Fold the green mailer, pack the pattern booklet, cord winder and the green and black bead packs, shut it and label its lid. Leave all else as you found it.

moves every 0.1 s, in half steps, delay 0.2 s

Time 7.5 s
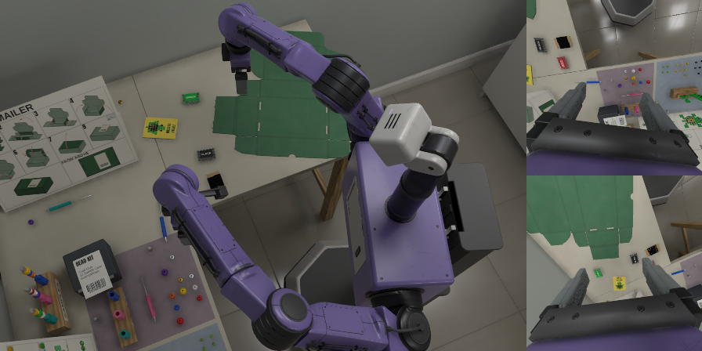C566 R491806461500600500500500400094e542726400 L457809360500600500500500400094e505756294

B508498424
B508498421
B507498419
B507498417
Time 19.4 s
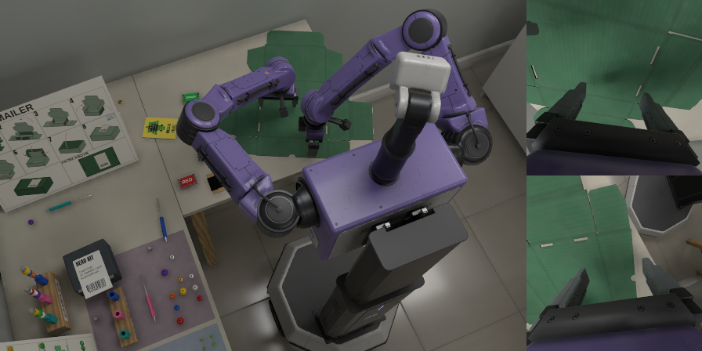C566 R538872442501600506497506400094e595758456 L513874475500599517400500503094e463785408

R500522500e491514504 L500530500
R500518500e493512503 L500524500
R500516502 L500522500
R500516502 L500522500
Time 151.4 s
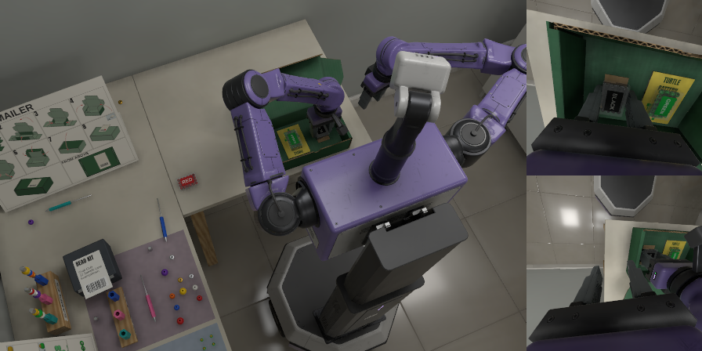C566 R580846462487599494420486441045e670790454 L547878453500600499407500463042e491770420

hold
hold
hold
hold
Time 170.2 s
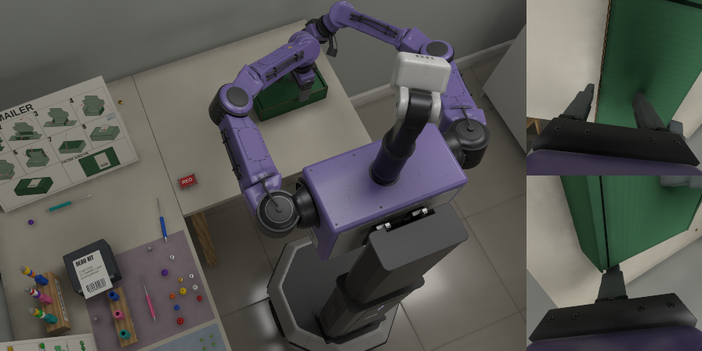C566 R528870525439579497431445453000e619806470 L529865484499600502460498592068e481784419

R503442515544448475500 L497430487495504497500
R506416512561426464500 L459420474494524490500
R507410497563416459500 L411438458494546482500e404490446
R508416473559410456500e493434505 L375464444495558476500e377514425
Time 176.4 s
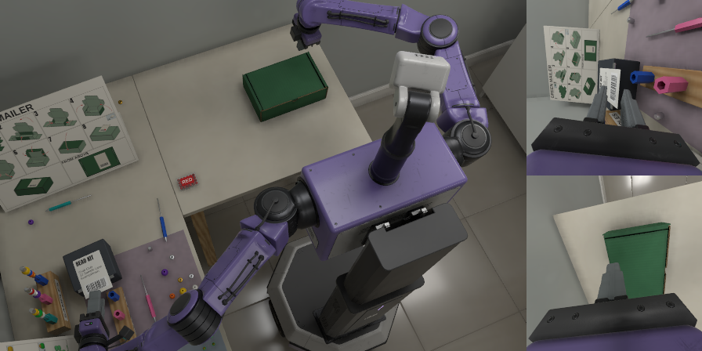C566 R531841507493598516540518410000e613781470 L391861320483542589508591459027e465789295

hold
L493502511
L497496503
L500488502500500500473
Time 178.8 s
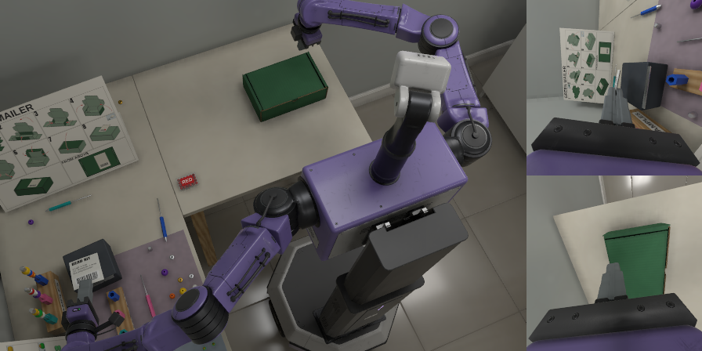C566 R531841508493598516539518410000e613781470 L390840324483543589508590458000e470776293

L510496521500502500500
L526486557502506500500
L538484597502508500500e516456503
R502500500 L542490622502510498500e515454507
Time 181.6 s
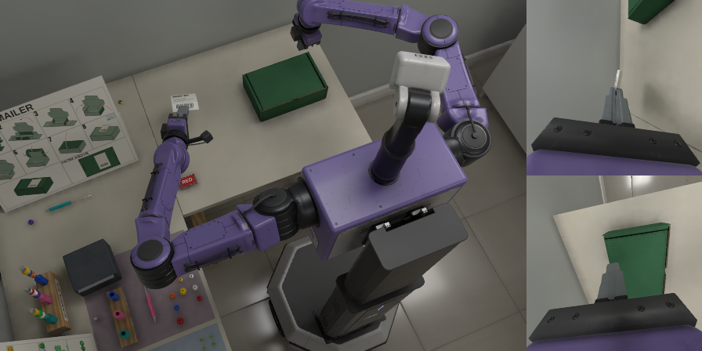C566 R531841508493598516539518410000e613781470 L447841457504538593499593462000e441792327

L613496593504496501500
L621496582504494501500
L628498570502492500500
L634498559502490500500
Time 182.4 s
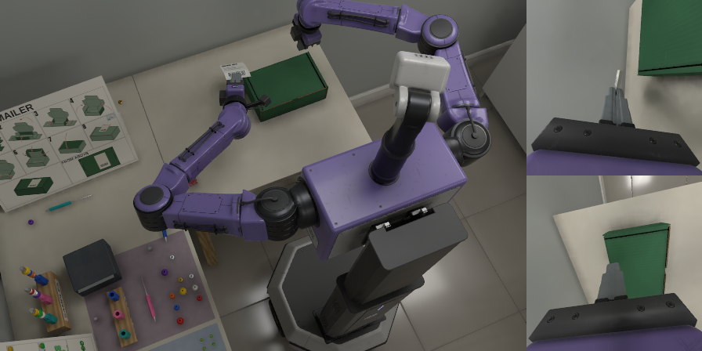C566 R531841508493598516539518410000e613781470 L487841482498535594501594465000e439804365

L647510512502486500500
L646514506502484500500
L621514500500488500500e573534604
L576508499500492500500
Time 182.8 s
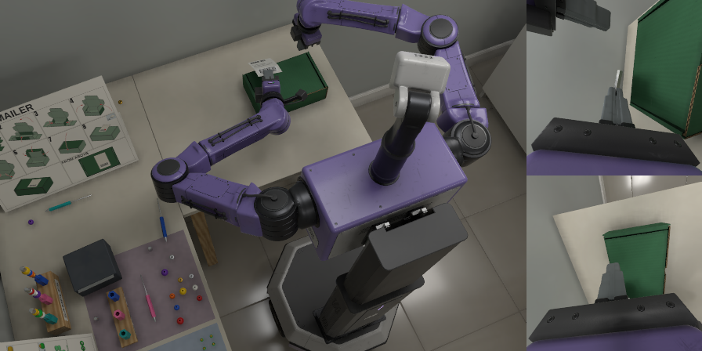C566 R531841508493598516539518410000e613781470 L511843485490534593503594466000e448811386

L535504498
hold
hold
hold
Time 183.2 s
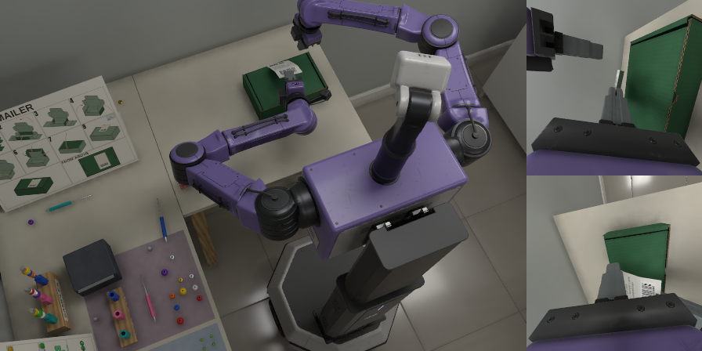C566 R531841508493598516539518410000e613781470 L520844485487534593505594466000e454813395

L500512500
L502524500
L502534500
R496502499 L502536500
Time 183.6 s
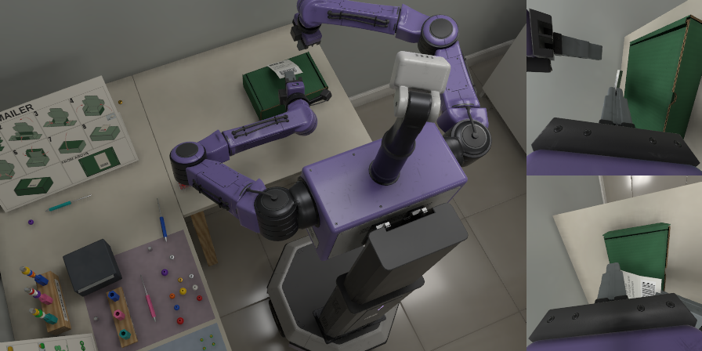C566 R531841508493598516539518410000e613781470 L520845485487535593505594466000e454814395

R477514493 L503534497502500500500
R456530486502500500500 L504530493504500501500
R441542481504500501500 L504526491506500501500
R433546479 L502526490508500500500
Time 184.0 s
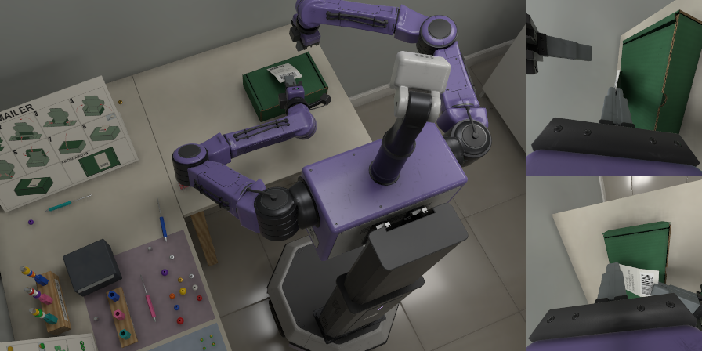C566 R528843507493598516539518410000e610782470 L521851484487534593504594467000e455817394

R431546480505500503500 L505532489512500501500
R435546481e440532485 L505536487516500502500
R454546486 L505534489518500504500
R475548492 L504528491516500503500
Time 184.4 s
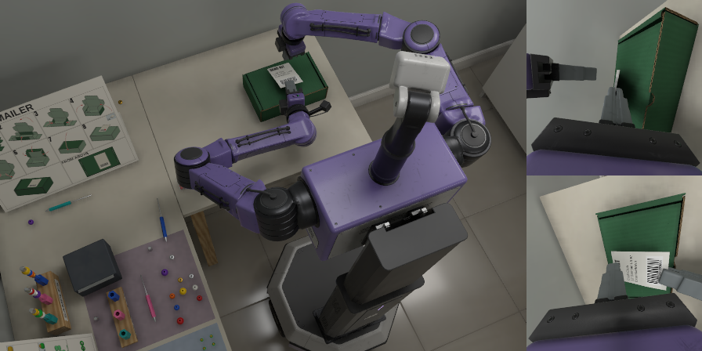C566 R517851504492598518539520410000e600786467 L522856483487528595504596472000e456820394

R492548498 L503518495
R498548500
R500538500 L502502498
R500528500
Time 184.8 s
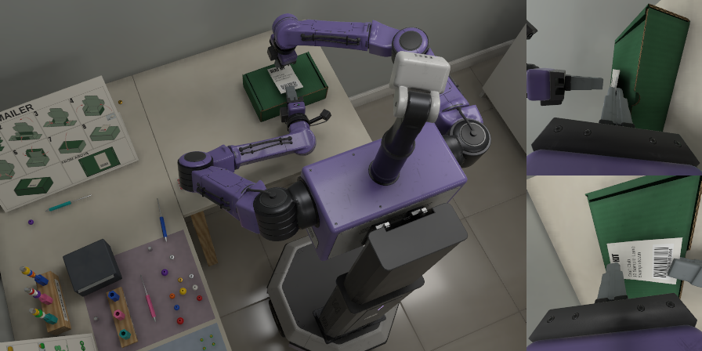C566 R514859503492598519539521410000e597790466 L522860482486521597503598479000e458823393

R500522500
R500518500
R500512500
hold
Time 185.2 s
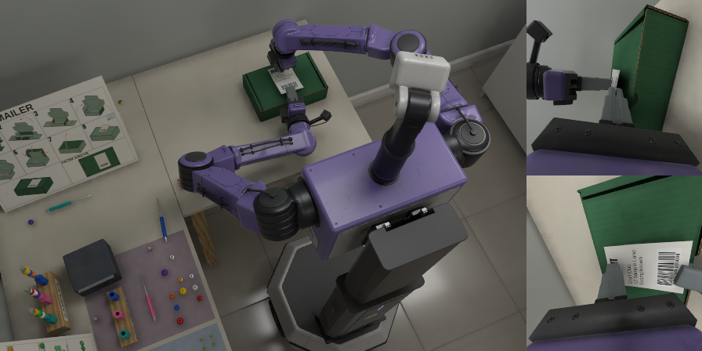C566 R514863503492598519539521410000e596792466 L522860481486521597503598479000e458823393

hold
L500498500500500500500
L500496500500500500512
R500506500 L500494500
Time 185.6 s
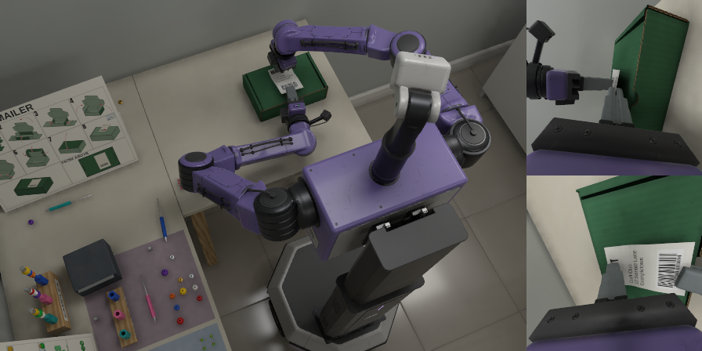C566 R514863503492598519539521410000e596792466 L522859482486521597503598479000e458823393

L500496500
hold
hold
hold
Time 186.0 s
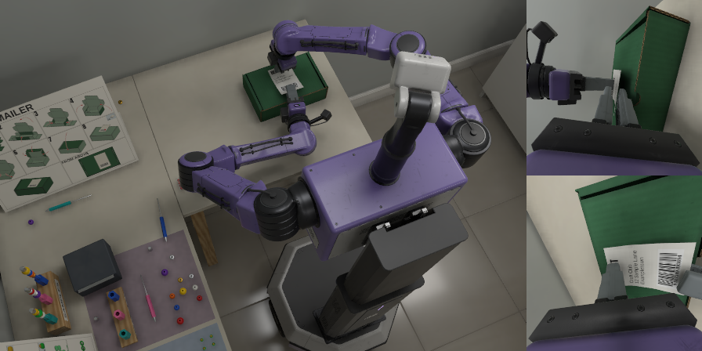C566 R514864503492598519539521410000e596792466 L522859481486521597503598479012e458823393

L500500498
L502496480e494506488
L505492458e490506481
L507488442e487506477
L510490439e488506479
L521512451e504518491
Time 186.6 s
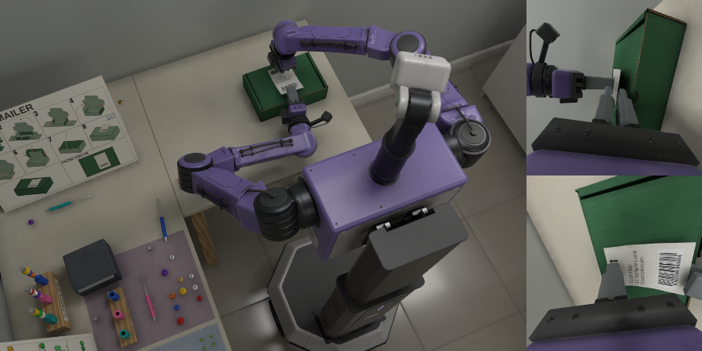C566 R514864503492598519539521410000e596792466 L523858477486521597503598479012e456824391

L531538470500500500496
L529560490
L520570502500500500493
L505554513
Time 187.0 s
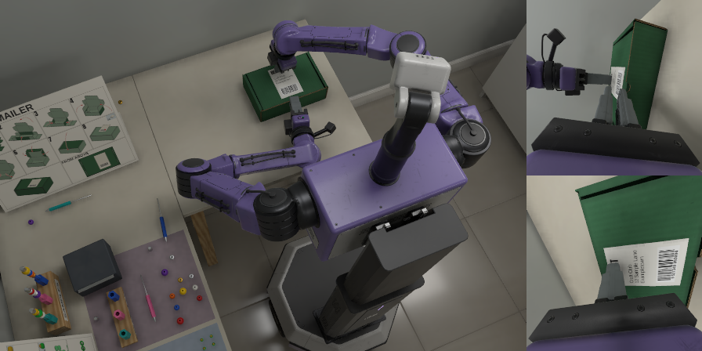C566 R514864503492598519539521410000e596792466 L526860470486521597503598479006e458827390

R500504498 L496534520
R505506485497500497500 L494514519
R513506470493500496500e513504505
R518508457491500496500
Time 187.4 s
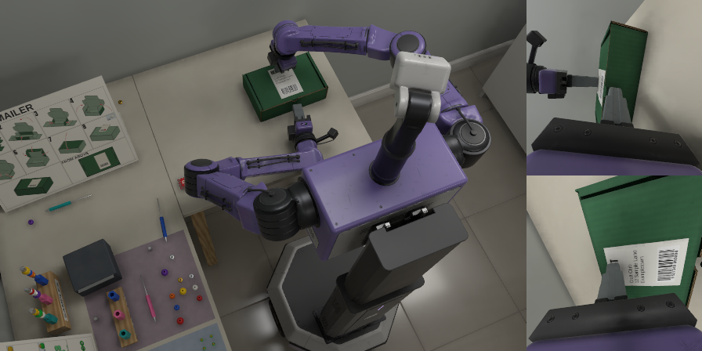C566 R514864503492598519539521410000e596792466 L527869472486521597503598479000e461829391

R521508451489500495500
R522510449489500495500
R522510449487500493500
R523510450487500493500
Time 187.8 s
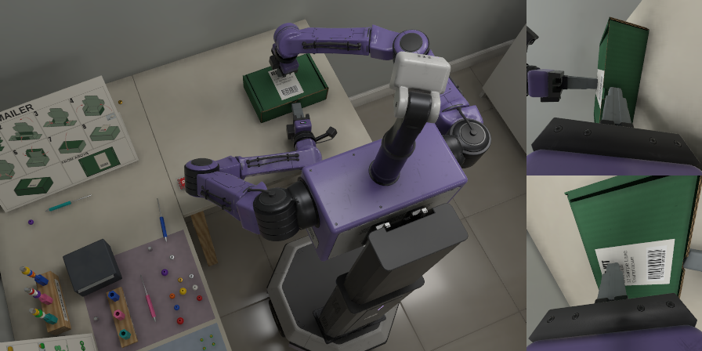C566 R516864497493599515539516409000e600792467 L527869473486521597503598479000e461829392

R524510448485500493500
R524512448485500495500e519504506
R522512448485500495500e515508507
R522512448487500493500
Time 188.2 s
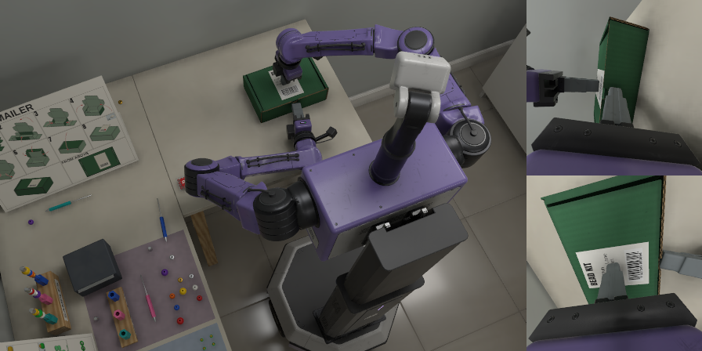C566 R520864489496600509539510409000e602790468 L527869472486521597503598479000e461829392

R522512449487500493500
R517512461
R512510476
hold
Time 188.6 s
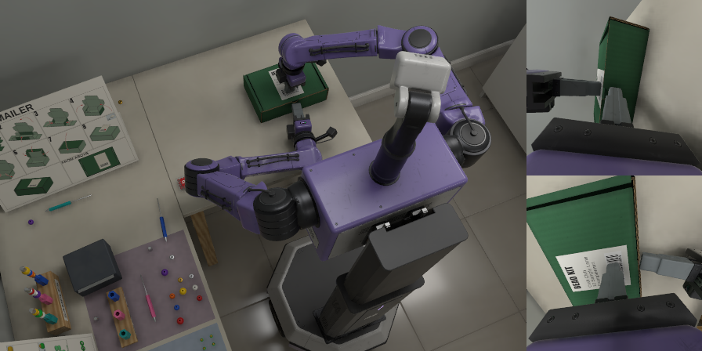C566 R523865482499600503539503408000e604790469 L527869472486521597503598479000e461829391

hold
hold
R504480493 L502496484
R509452496 L499484467498500500500e487500483
R541426509e545462508 L481448455487500495500e458472468
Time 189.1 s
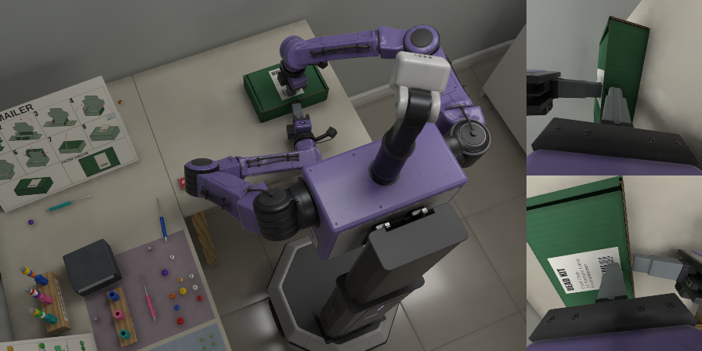C566 R524865480499600502539502408000e605790469 L527869472486521597503598479000e461829391

R580414520498500500524e583456512 L457410455474500488524e430436456
R610414529e612456511 L430386464465502484500e413404440
R624416534498500500540e622456503 L412384474461502483540e409390422
R628418535498500500523e622460494 L390400490459502483523e417390402
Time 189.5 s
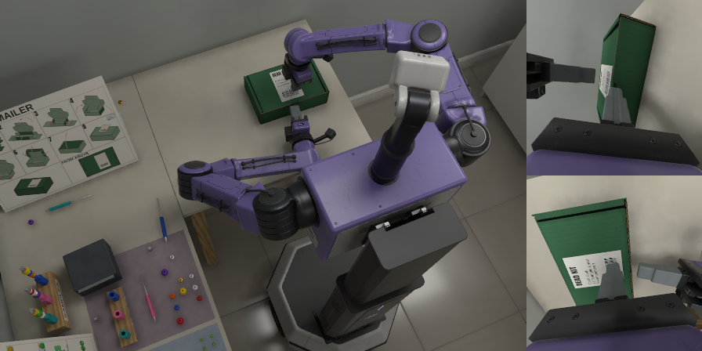C566 R531854482500600501539501408018e616783470 L523860466487530595507595471011e452821385

R628418533498500498529e620464486 L372418502457500482530e433396395
R628416533e616468477 L360430512457498482500e450408393
R620420531498500498523e605472472 L364438515461498481523
R587444522e573482477 L403454511472500486500
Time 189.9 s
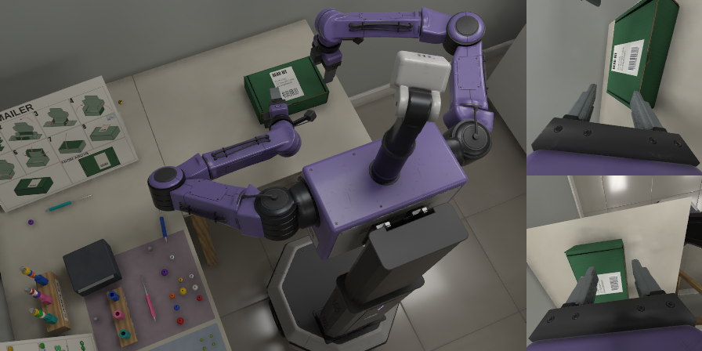C566 R552840487499600501539501408071e636777469 L504845465491552585515585449070e440804369

R548470513 L447472507
R520490504
hold
hold
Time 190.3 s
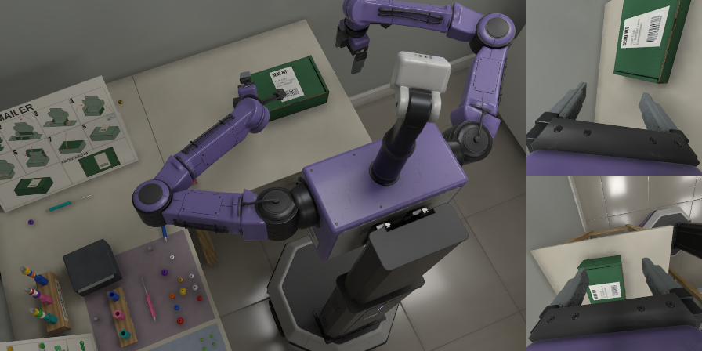C566 R565832491499600500539500408094e645775466 L490838466495565576520575437093e437798361

hold
hold
hold
hold
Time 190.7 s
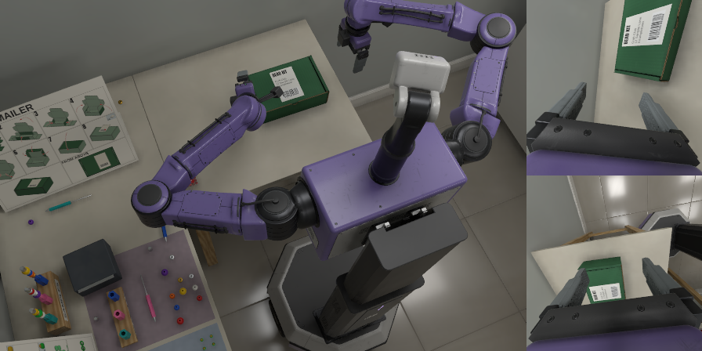C566 R565831491500600500539500408094e645774466 L489837466496565576521575437093e437798361

hold
hold
L502502498
hold
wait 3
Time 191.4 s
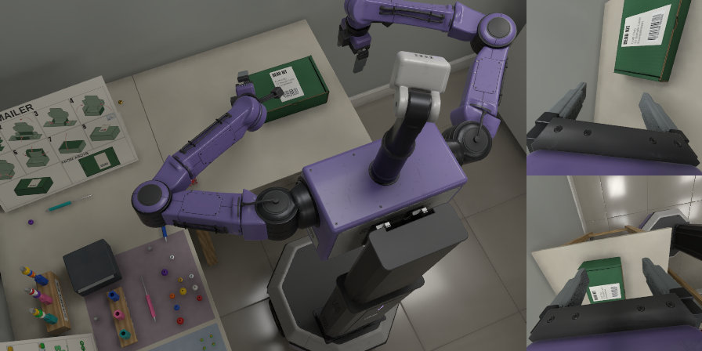C566 R565831491500600500539500408094e645774466 L489838466496565576521575437093e437798361

hold
hold
hold
hold
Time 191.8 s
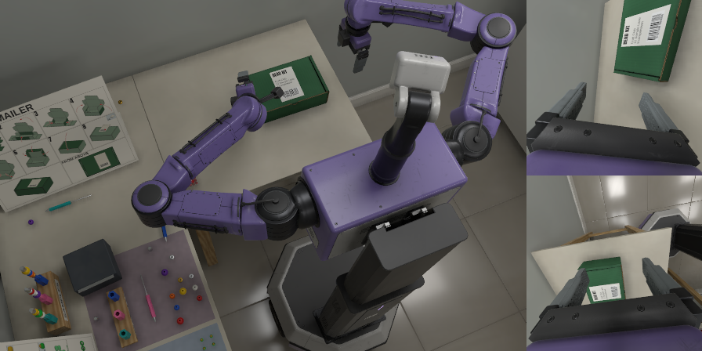C566 R565831491500600500539500408094e645774466 L489838466496565576521575437093e437798361

hold
hold
hold
hold
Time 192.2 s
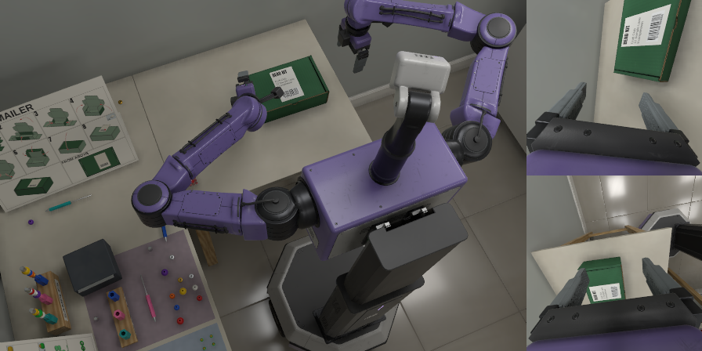C566 R565831491500600500539500408094e645774466 L489838466496565576521575437093e437798361

done
